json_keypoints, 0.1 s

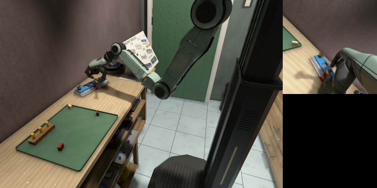R 697 -76 87, 21 -1 -98, 96 21 20, 17, tips 22 31 128, 23 81 131, 8 54 75, -14 51 67. Base. Camera 65 713 585, 32 -78 -54, -93 -37 -2
{"arm": {"points": [672.0, -74.6, 204.9, 678.8, -80.1, 83.7, 714.7, -72.3, 91.2], "thumb": [22.1, 30.9, 128.4], "index": [22.8, 81.3, 130.6], "middle": [8.0, 53.7, 75.4], "ring": [-13.5, 51.2, 67.1]}, "base": [0.0, 0.0, 0.000]}

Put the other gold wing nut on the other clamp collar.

{"arm": {"points": [706.1, -132.5, 204.8, 701.0, -134.0, 84.5, 722.8, -131.9, 85.5], "thumb": [22.0, 33.8, 127.3], "index": [23.9, 77.3, 128.9], "middle": [8.0, 53.7, 75.3], "ring": [-13.5, 51.2, 67.0]}, "base": [0.1, 0.0, 0.000]}
